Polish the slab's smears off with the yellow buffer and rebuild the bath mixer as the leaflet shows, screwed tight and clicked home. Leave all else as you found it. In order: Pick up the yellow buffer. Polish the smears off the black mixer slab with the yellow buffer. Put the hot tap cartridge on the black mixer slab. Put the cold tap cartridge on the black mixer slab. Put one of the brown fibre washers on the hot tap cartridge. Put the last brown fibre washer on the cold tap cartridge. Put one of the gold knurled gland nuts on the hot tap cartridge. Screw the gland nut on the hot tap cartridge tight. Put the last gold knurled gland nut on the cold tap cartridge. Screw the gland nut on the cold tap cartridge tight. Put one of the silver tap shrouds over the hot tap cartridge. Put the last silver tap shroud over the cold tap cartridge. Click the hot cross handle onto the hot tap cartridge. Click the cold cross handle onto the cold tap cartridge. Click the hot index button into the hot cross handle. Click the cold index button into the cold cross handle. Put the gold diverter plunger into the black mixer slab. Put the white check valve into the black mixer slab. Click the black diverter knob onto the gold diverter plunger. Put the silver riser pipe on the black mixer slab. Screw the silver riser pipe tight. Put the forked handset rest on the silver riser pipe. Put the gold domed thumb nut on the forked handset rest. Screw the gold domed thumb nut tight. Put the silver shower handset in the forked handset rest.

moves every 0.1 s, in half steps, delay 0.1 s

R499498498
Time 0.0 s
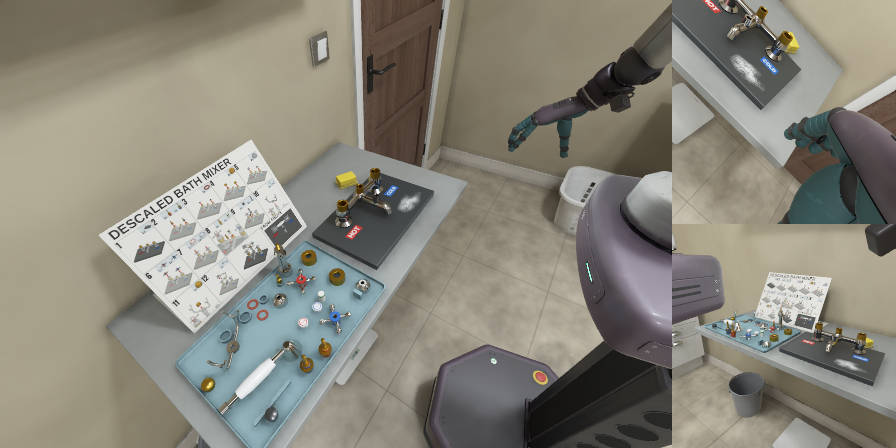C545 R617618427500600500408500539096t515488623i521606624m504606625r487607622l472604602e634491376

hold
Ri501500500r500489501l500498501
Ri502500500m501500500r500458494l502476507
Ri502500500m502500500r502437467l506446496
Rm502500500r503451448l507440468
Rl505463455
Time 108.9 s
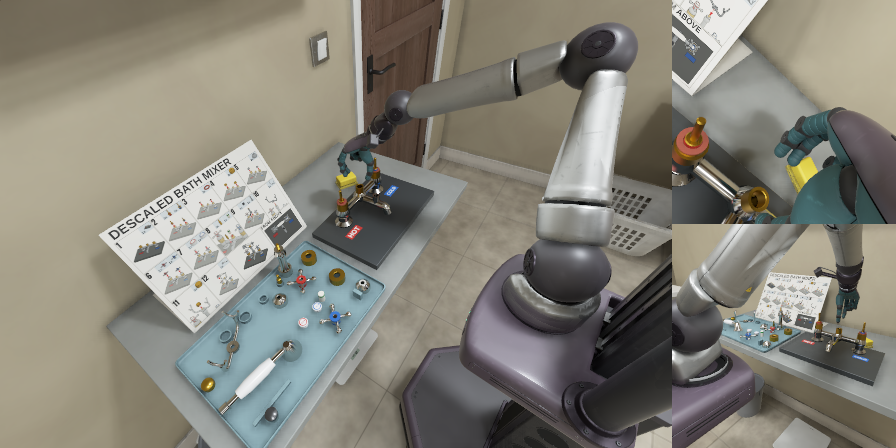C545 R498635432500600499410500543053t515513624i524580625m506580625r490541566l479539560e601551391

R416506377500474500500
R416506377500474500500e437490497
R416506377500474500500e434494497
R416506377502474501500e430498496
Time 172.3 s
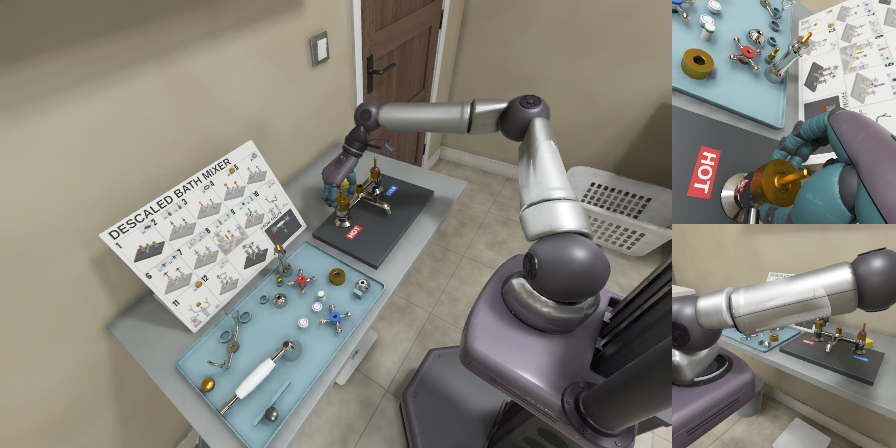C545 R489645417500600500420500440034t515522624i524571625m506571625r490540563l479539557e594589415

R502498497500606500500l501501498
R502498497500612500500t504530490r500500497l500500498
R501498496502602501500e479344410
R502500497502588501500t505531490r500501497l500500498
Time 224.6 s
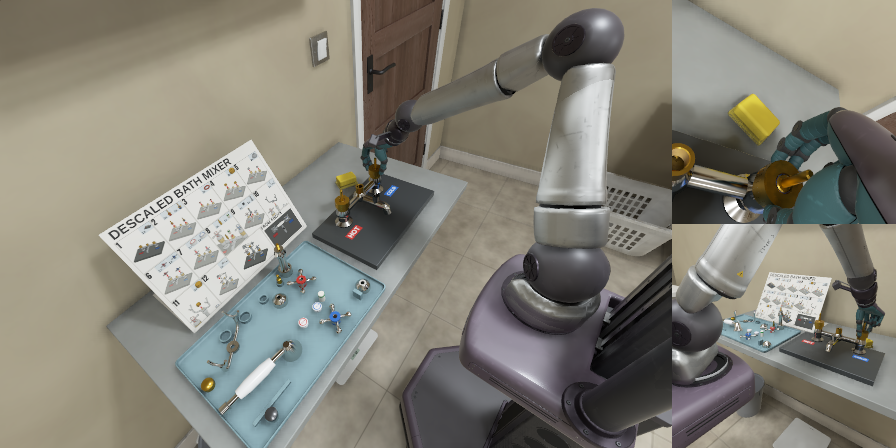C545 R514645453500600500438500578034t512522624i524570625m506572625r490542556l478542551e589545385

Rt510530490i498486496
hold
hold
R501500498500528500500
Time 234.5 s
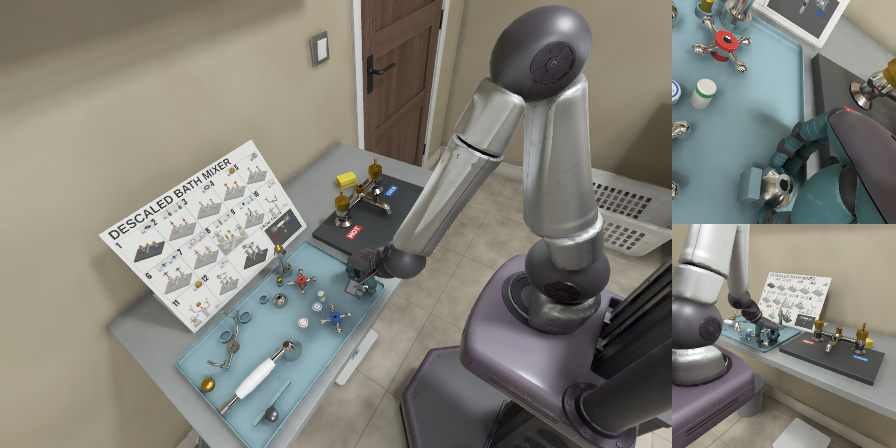C545 R501666361500600500442500582037t515518624i524569626m506571625r490540567l479539560e555534349

Rt500509499i499497499m500495499r500500497l500501498
Rt501514498i499495498m500494498l501500497
R503490510500502500500t501512498i499494498r500500497l501501497
R498466529500506500500t501513498i499494499m500494499r500500497
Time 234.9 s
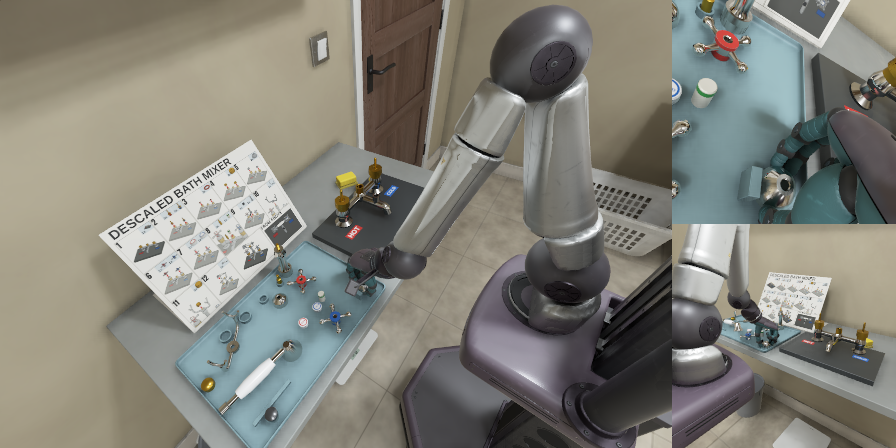C545 R501666360500600500442500582033t515520624i524568625m506569625r490540564l479539557e555534349

R492434552500512500500t501512498r500500497l501500498
R488404571500516500500t501508499i500495499m500496499r500500497l500500498
R482384585500518500500r500500497l500500498
R480376591500520500500l500500498
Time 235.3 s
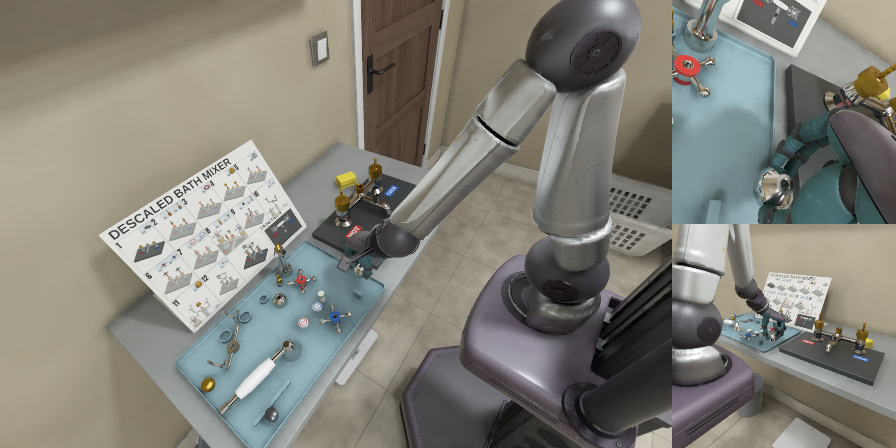C545 R499655369500600500448500586033t515520624i524568625m507569625r490540560l479540555e563531346

R481378596500520500500i499496499r500501498l500501498
R480386604500522500500
R477400614500524500500t500510498r500501498l500501498
R474418624500528500500t500511498i499495499m499495499
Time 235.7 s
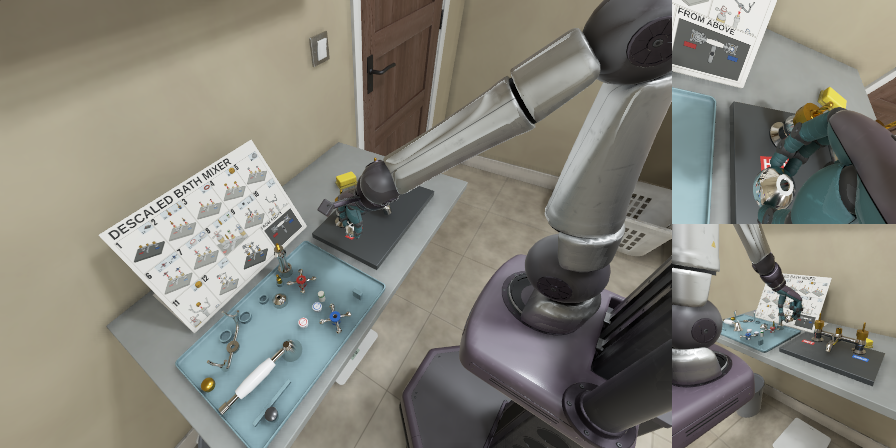C545 R495635386500600500459500591033t515520625i524567625m507568625r490541558l478541552e575528342

R473438636500530500500t500513498i499494499r499501499l500501499
R472454640500532500500
R478480622500528500500m500494498r500502499
R485512585502518501500t501511498e460522555
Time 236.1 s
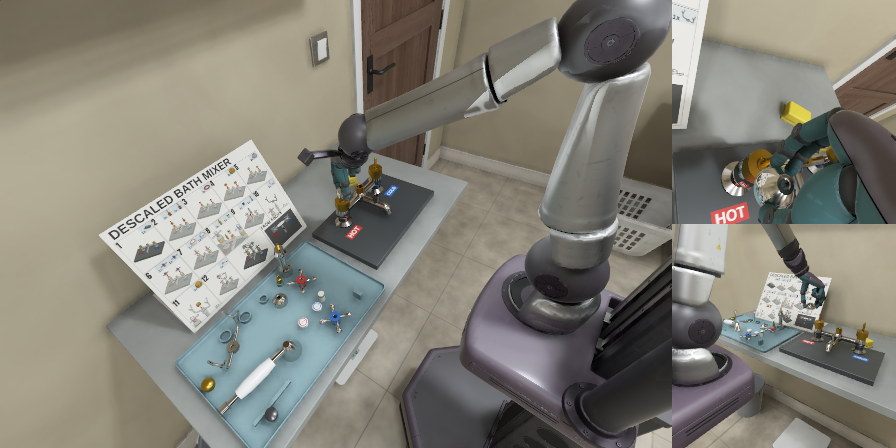C545 R490625409500600499476501597033t515521624i524568626m506569626r490542557l478542551e571530348

R493528545502510501500
R499524517
Rt500508499i500495499m500496499
R503502500
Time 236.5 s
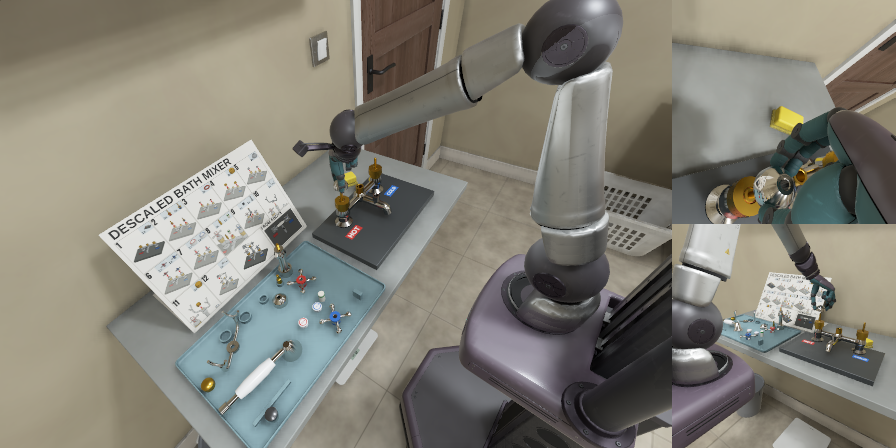C545 R489628417500600500482500598033t515520625i524568626m506569625r490543556l478542551e566533355

hold
Ri499496499
hold
hold
hold
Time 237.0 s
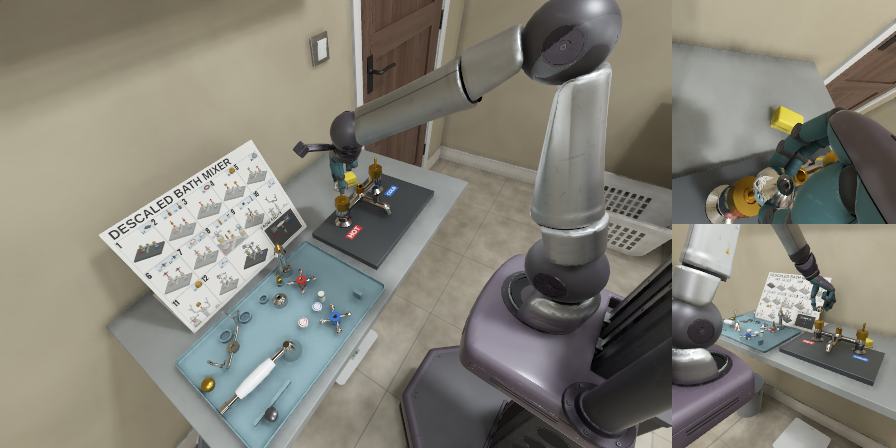C545 R489629417500600500482500598033t515520625i524567626m506569626r490543556l478542551e565533356

R501498498
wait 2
R503508500
R503518502
R503528502
R502532501
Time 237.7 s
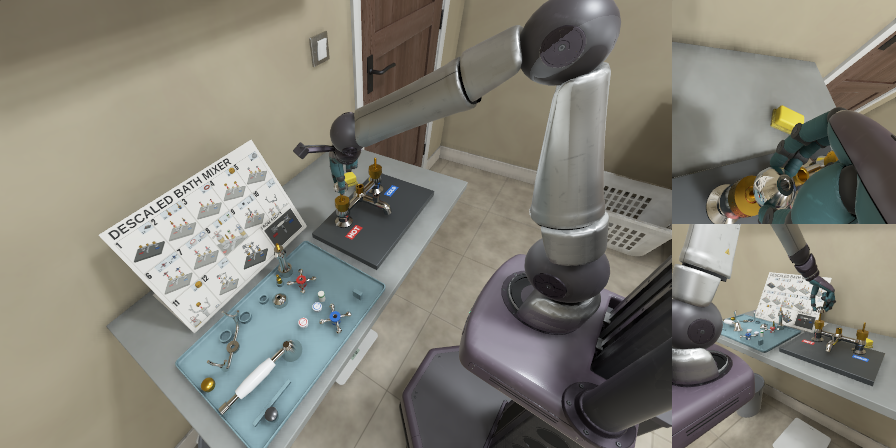C545 R489630417500600500482500598033t515520625i524567626m506569626r490543556l478542551e565533356

R503538500
R503542500
R503538500
R503530500
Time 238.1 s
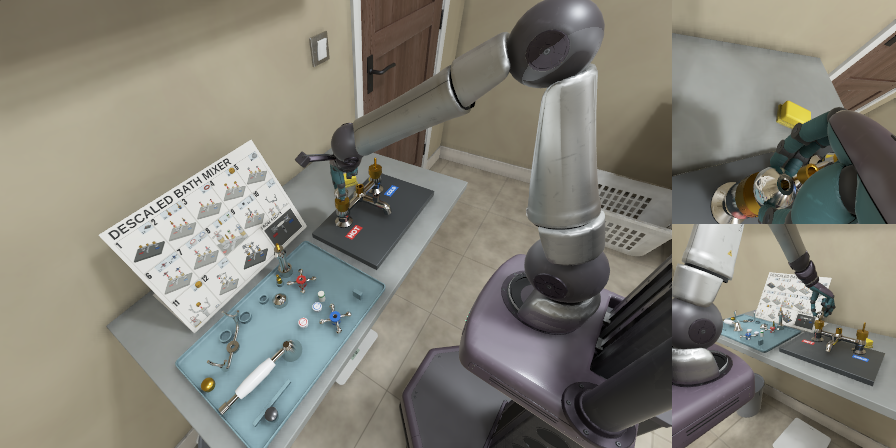C545 R489636417500600500482500598033t515520625i524568626m506569626r490543556l478542551e562534358

R501518498
hold
R503502500
hold
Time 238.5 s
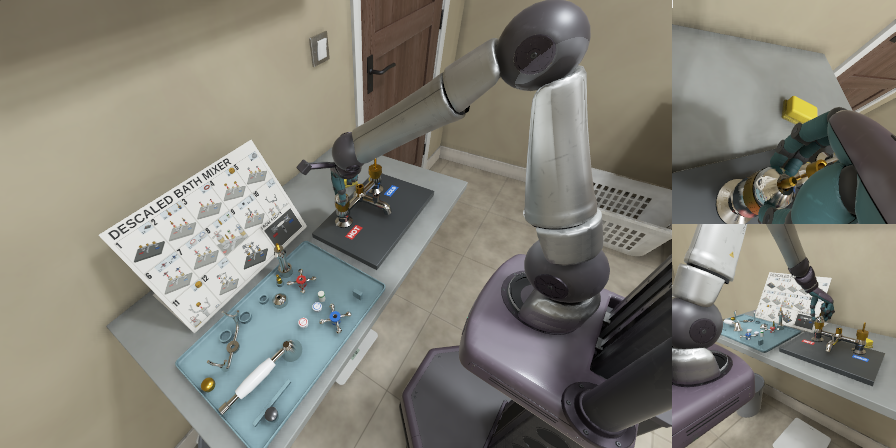C545 R488640417500600500482500598033t515520625i524568626m506569626r490543556l478542551e560535359

hold
R503498500t500504499i500498499m500498499
R503496500t499500500i500499500m500499500
Rt500498500i500502500m500502500
Rt500496500i500504500m500504500
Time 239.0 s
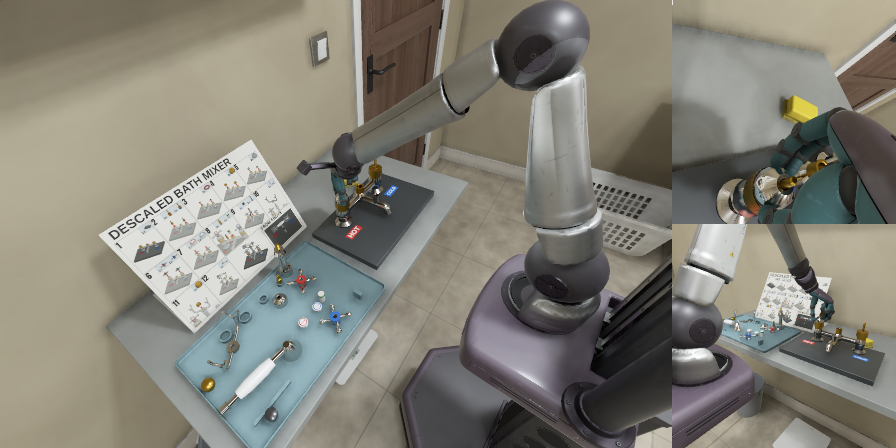C545 R489640417500600500482500598034t515520625i524568626m506569626r490543556l478542551e560535359

Rt500495500i500508500m500507500r500499502l500499501
Rt500498500r500500504l500500503
Rt500501500i500504500m500503500r500499503l500499504
Ri500501500r500498506l501497504
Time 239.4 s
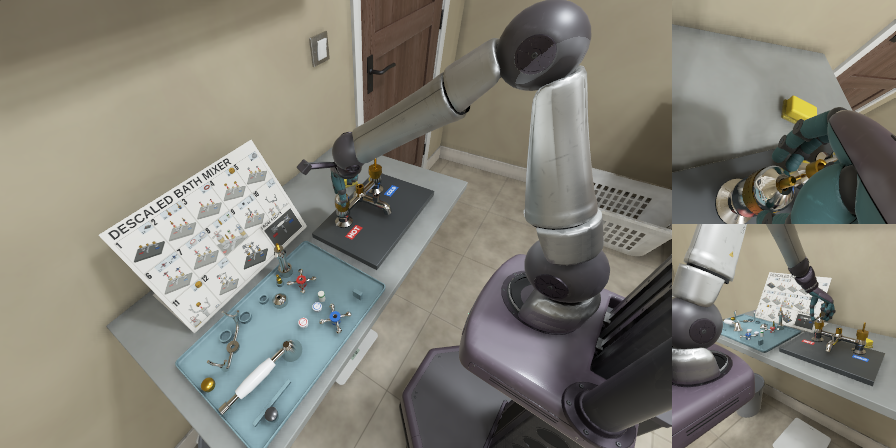C545 R489640417500600500482500598046t515515625i524575626m506576626r490542558l478541552e560535359

R501482498t500502500r500498505l501498505
R501454498r500499505
R496430489500494500500t500499500i500501500m500502500l500500502
R488422476500482500500l500500501
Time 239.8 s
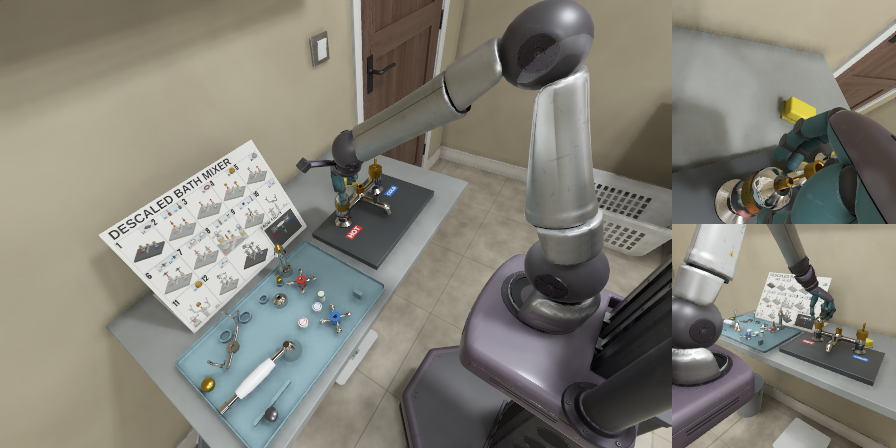C545 R489638417500600500482500598044t515517625i524576626m506576626r490540564l479539558e561535358

R477436457500464500500
R469458443500444500500
R462476432500430500500
R456486426500424500500
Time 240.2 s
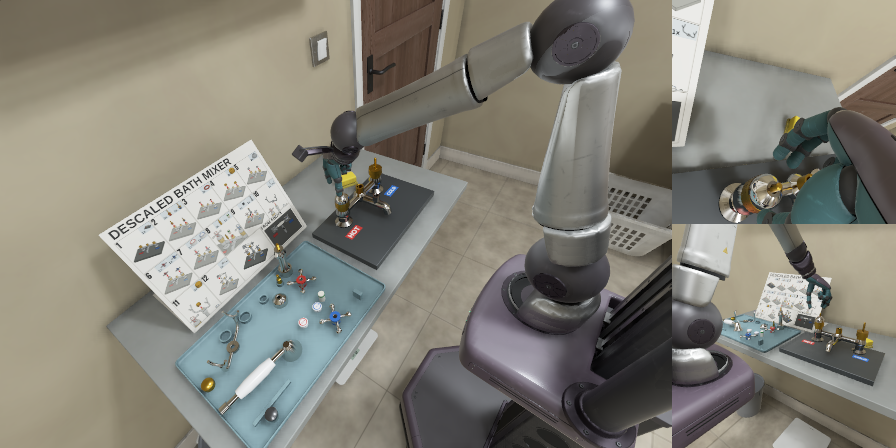C545 R485627411500600500466500594047t515516625i524577626m506578626r490540565l479539559e568531353

R453492420500422500500e526500512
R453496418500422500500e523504526
R453500418500420500500
R454504419500420503500
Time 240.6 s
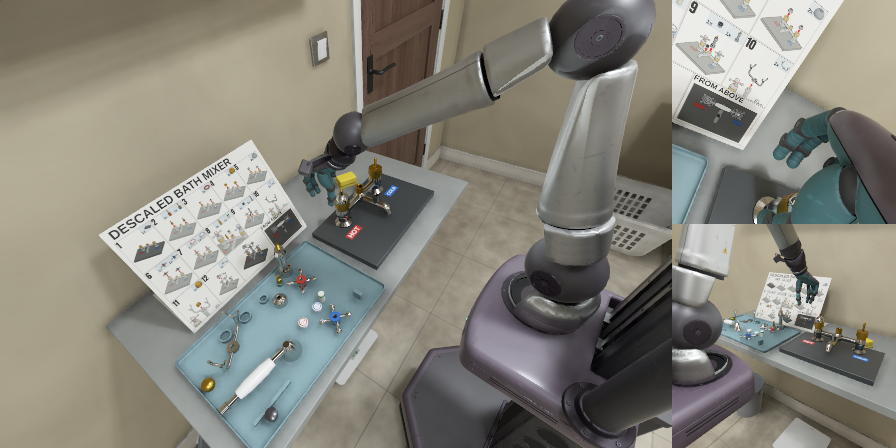C545 R477625398501600500428501569047t515516625i524577626m506578626r490540565l479539559e572531354

R454510419499420502500
R454516419499422502500
R453524418499422502500
R453530418499422502500
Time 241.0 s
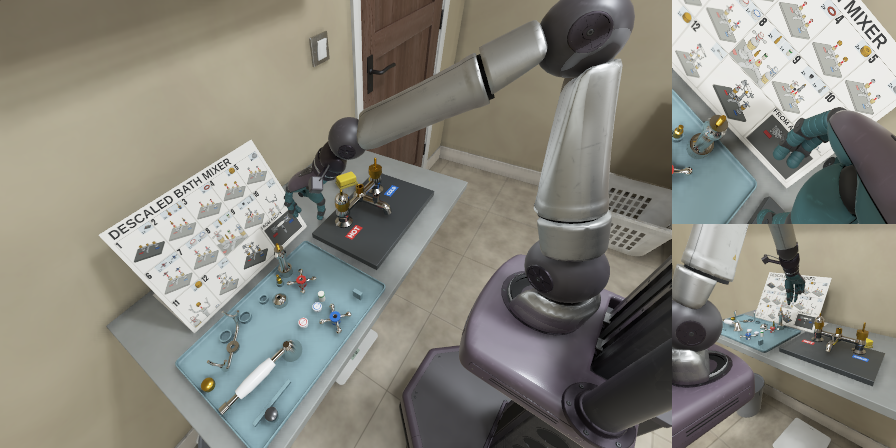C545 R469627384501600500405501530047t515516625i524577626m506578626r490540565l479539559e573534365

R453538418499420502500e465582620
R453544418500420500500e452596617
R454548419499420502500
R453550418499422502500
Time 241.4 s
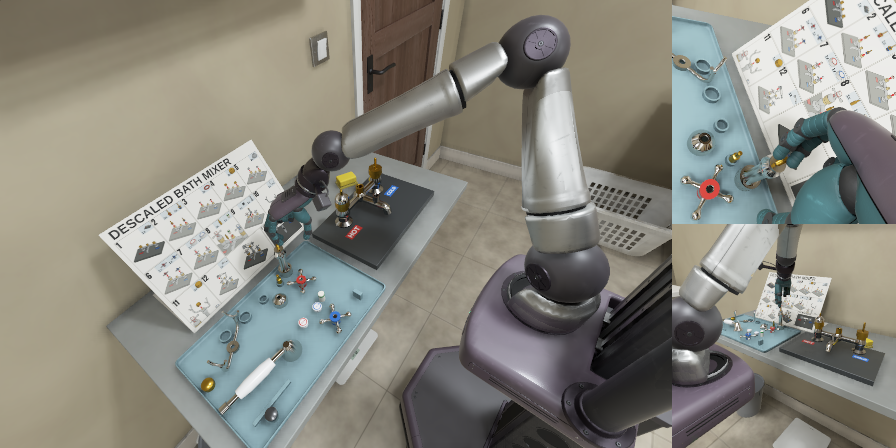C545 R460633370501600500401501484047t515516625i524577626m506578626r490540565l479539559e568546384

R454550422499422502500
R456548426500424500500
R467552441500438500500
R479556458
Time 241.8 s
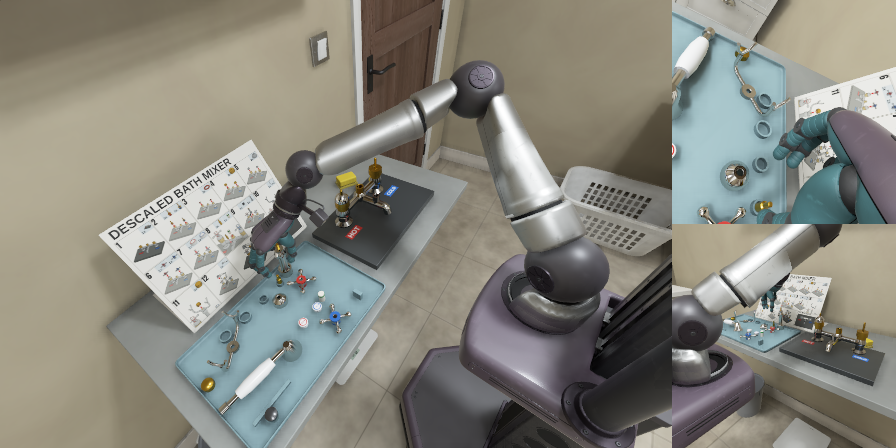C545 R452642357501600500419500442047t515516625i524577626m506578626r490540565l479539559e555566397

R492550478499484502500
R499530492
R501512498
hold
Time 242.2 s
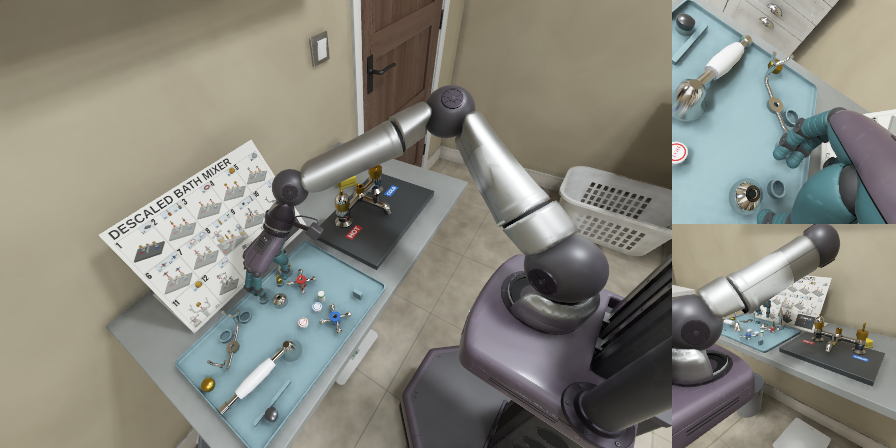C545 R449650352500600500430500429047t515516625i524577626m506578626r490540565l479539559e547575399

hold
hold
R502526501
R502552501
R503574500
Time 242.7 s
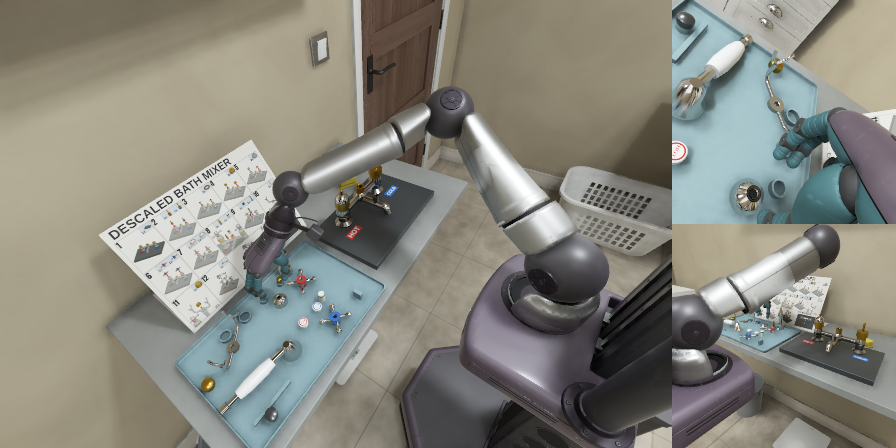C545 R449651352500600500430500429047t515516625i524577626m506578626r490540565l479539559e547575399

R503574500502500501500e484540511
R503562500
R503544500
R503524500
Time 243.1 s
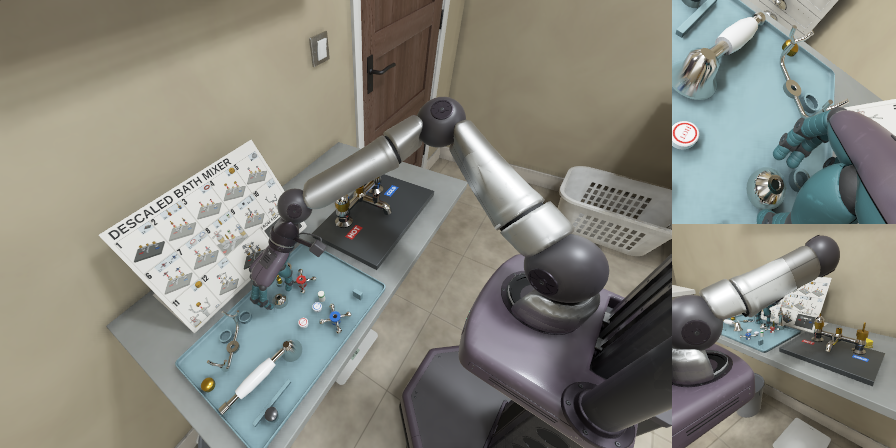C545 R449663352500600500430500429047t515516625i524577626m506578626r490540565l479539559e545581401

hold
hold
Rt500506500i500494500m500495500
hold
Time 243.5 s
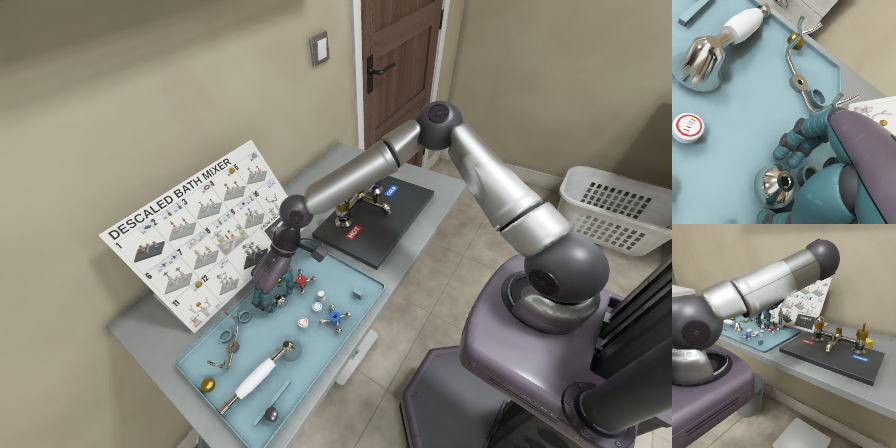C545 R449666352500600500430500429047t515516625i524577626m506578626r490540565l479539559e544583401

Ri500494500m500494500
Rt500505500i500494500m500494500
Rt500506500i500494500m500494500
Rt500502500i499493500m500494500
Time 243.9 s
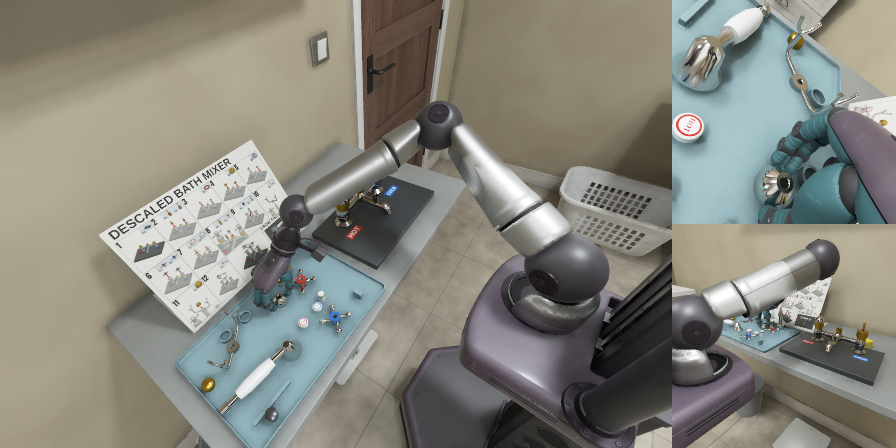C545 R449666352500600500430500429036t515520625i524570626m506571626r490540565l479539559e544583401

Rt500505499i499497499m500499499
Rt501510497i499496498m500498498r500500498l500500499
Rt501515497i499495498m500496498r500500497l501500497
hold
R503498500t501512498i499494499r500500497l501501497
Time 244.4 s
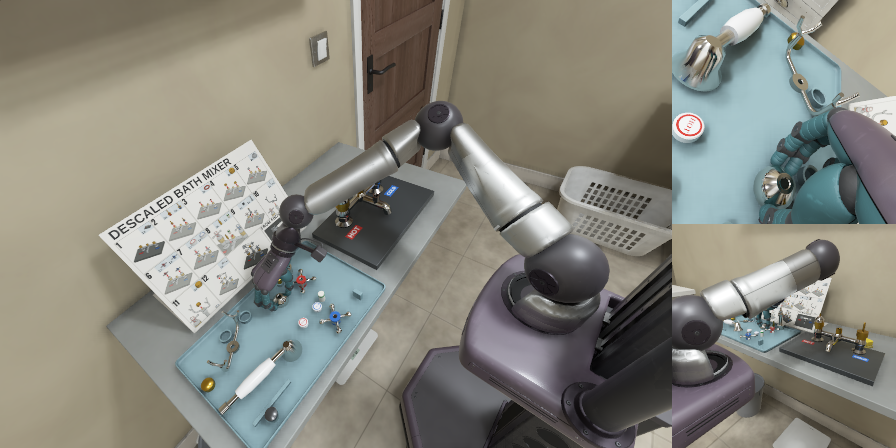C545 R449666352500600500430500429033t515521624i524569625m506569625r490540564l479539558e544583401

R504470501r500500497
R506438505l500500498
R521404529500504500500r499500497l500500498
R538392555500508500500
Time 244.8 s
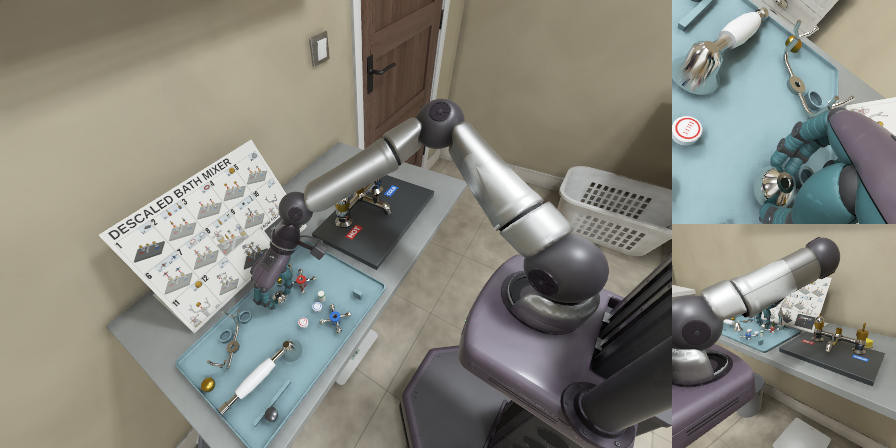C545 R449663352500600500430500429033t515522624i524569626m506570625r491540560l479540555e545581401

R558400588500514500500r500501497l500501498
R570412605500516500500e607462522
R577424616500518500500
R579428620500518500500r499501499l500501499
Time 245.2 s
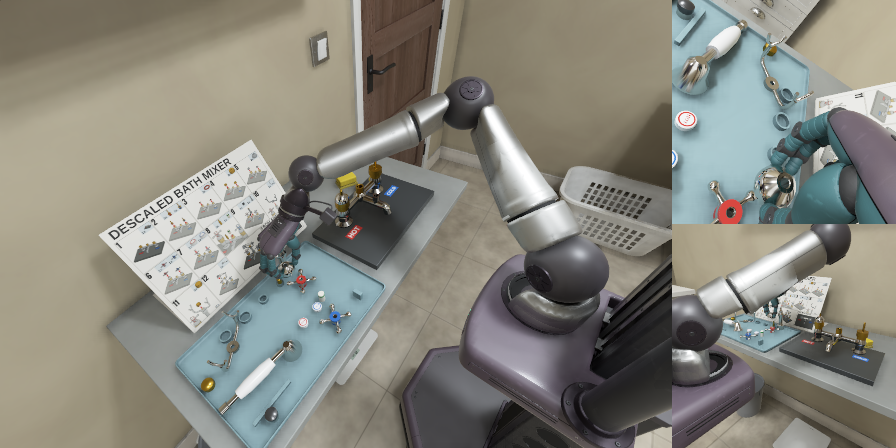C545 R457646364500600500425500434033t515522624i524569626m506570625r490541557l479541552e559572403

R581430621498518499500
R581434621498518499500
R582438622500518500500r500502499
R581442624500518500500e588492500
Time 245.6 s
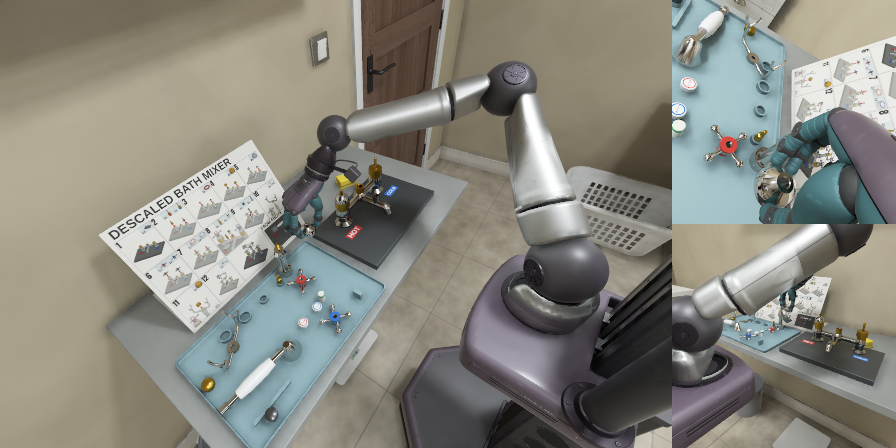C545 R470634385500600500418500442033t515522624i524569626m506570625r490542556l478542551e578567405

R584448626501518498500e581498500
R584456626501518498500
R585462629500518500500
R585468629500518500500
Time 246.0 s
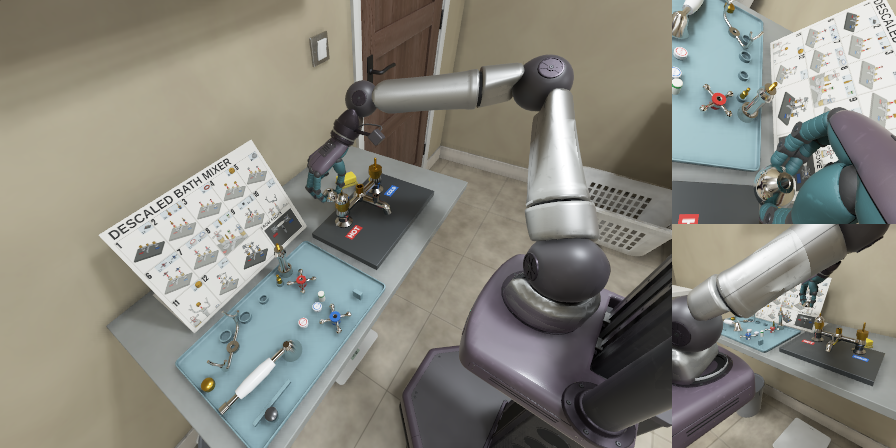C545 R484625406500600500413500451033t515522624i524569626m506570625r490543556l478542551e593566404

R586472630500520500500
R586478630501520498500e542516502
R586480630501520498500
R586486627500520500500
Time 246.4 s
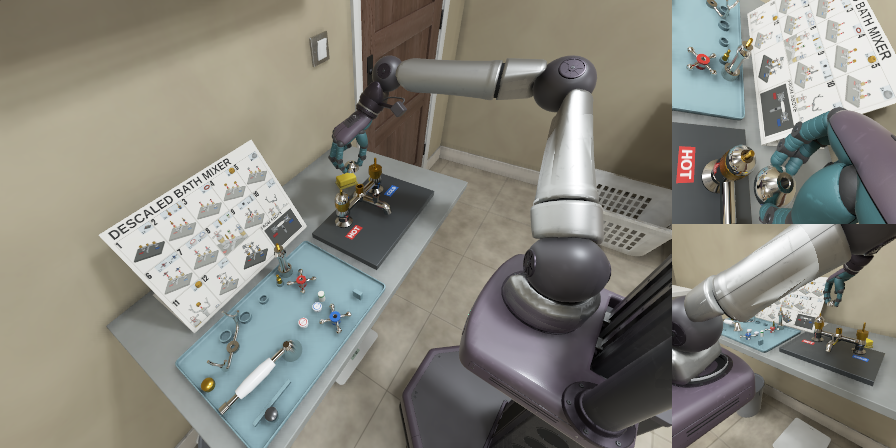C545 R498620429499600500408500461033t515522624i524569626m506570625r490543556l478542551e602568404

R580502618500518500500
R568524601500516500500
R545546566
R523558533
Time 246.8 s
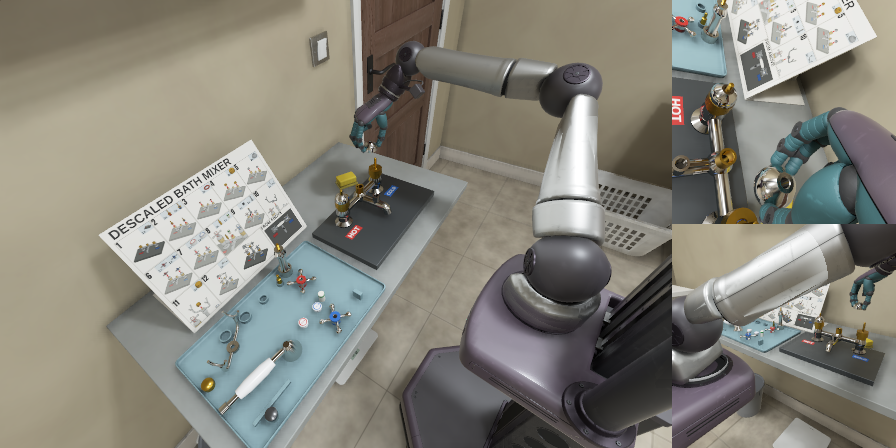C545 R512620449499600500404499472033t515522624i524569626m506570625r490543556l478542551e606572406

R508546509
hold
hold
hold
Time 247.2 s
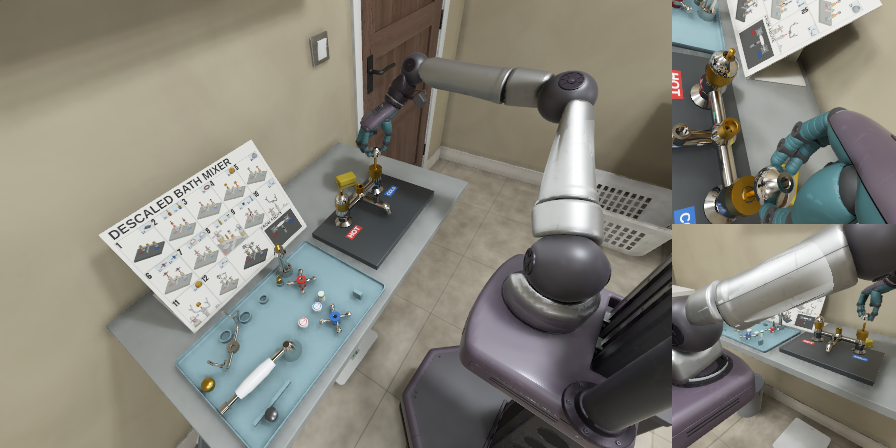C545 R515628454500600500404500474033t515522624i524569626m506570625r490543556l478542551e607576407

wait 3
R499498494
hold
hold
R500498497
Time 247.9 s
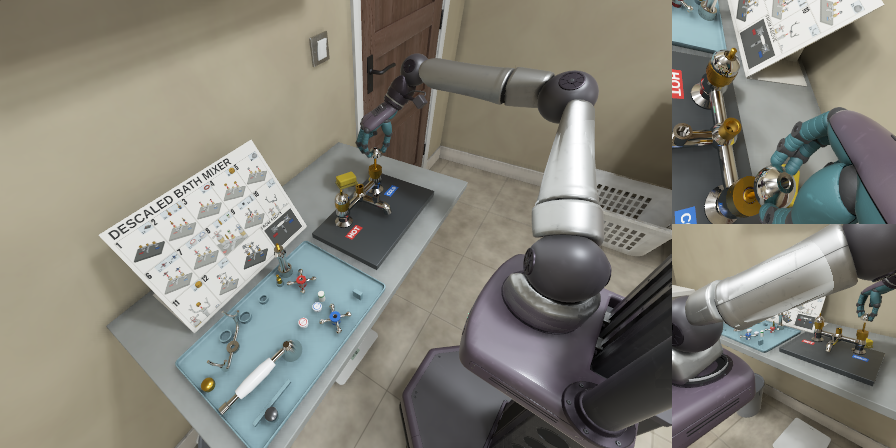C545 R515628454500600500404500473033t515522624i524569626m506570625r490543556l478542551e607575407

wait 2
R500508497502500501500e508512503
R501520498502500504500
R501528498
R501530498502500504500
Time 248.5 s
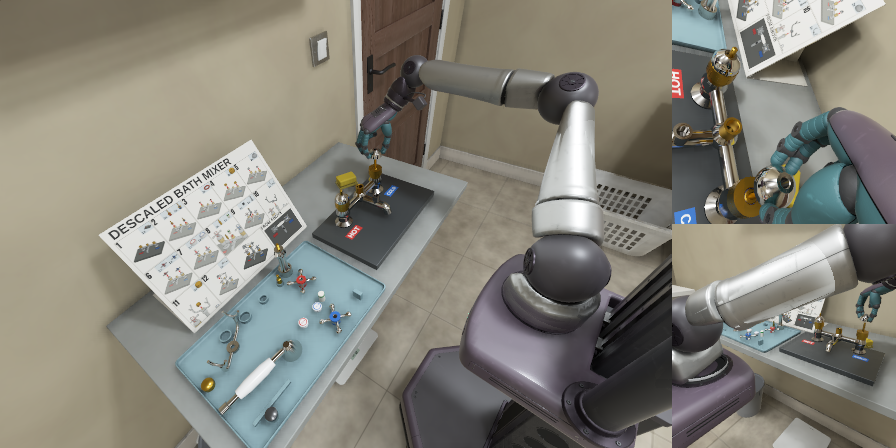C545 R514630453499600500404499473033t515522624i524569626m506570625r490543556l478542551e608577408

R500536497
R500540497
R501538498
R501530498
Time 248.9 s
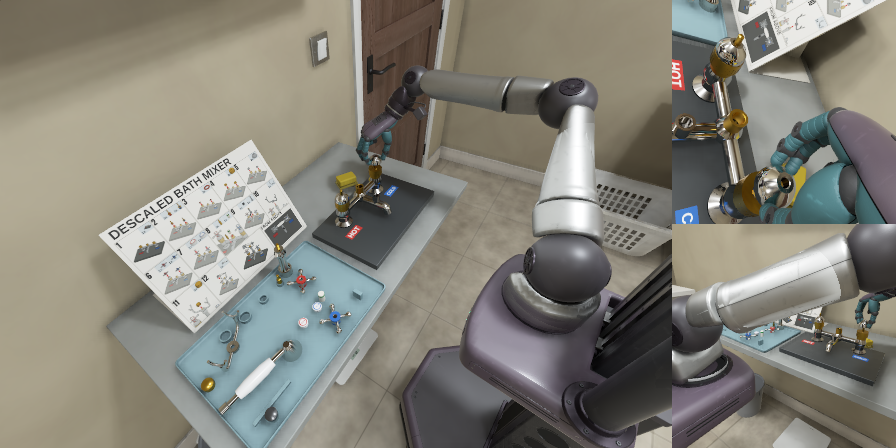C545 R514636454497600501404498473033t515522624i524569626m506570625r490543556l478542551e610580409

R502518497
hold
hold
R500498497
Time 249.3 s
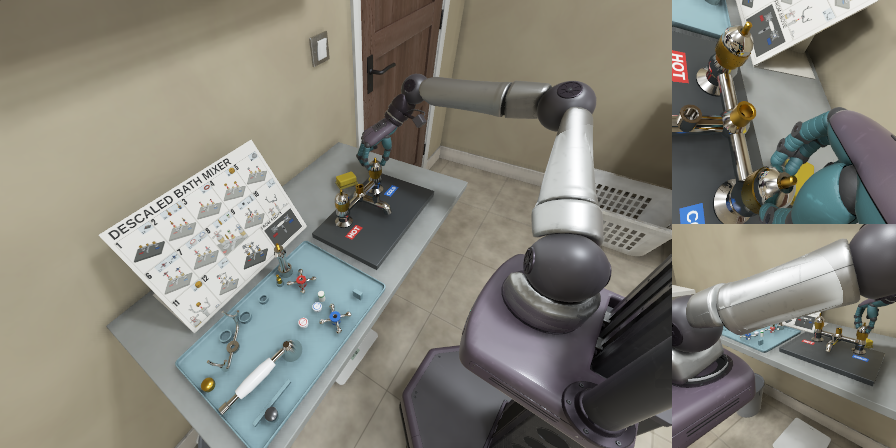C545 R514640454497600501404498473033t515522624i524569626m506570625r490543556l478542551e610581409

hold
hold
Rt500506499i500497499m500497499
Rt500501500i500499500m500499500
R501496498t500498500i500502500m500502500
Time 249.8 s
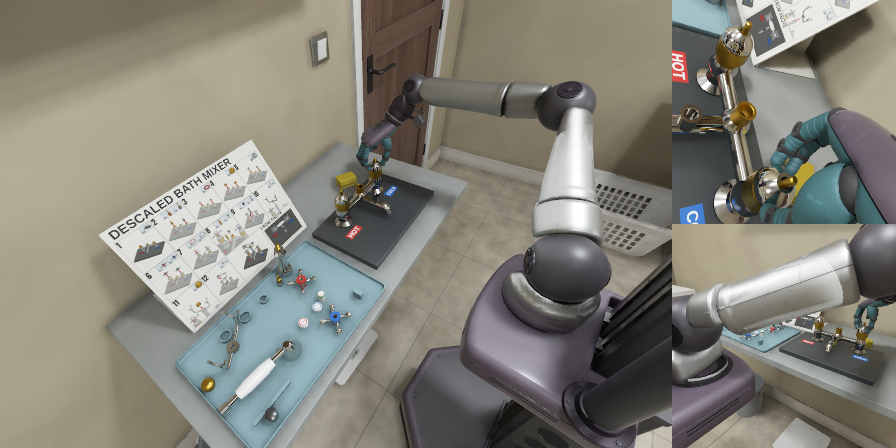C545 R514640454497600501404498473033t515521624i524570626m506570625r490543556l478542551e610581409

Rt500496500i500504500m500505500
Rt500496500i500505500
Rt500498500i500505500m500504500r500499501l500499501
Rr500500503l500499504
